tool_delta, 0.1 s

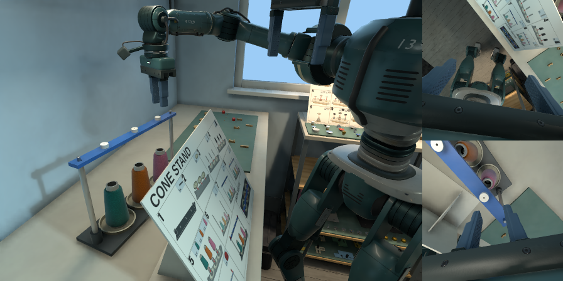R -142 194 678, 1 100 0, -66 0 75, 35. L 154 38 477, 0 100 0, -41 0 91, 110. Base. Camera 1295, 1 42 91, 100 -3 0

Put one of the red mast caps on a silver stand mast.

R459525502500503511500 L500501500500500500500 B500500500
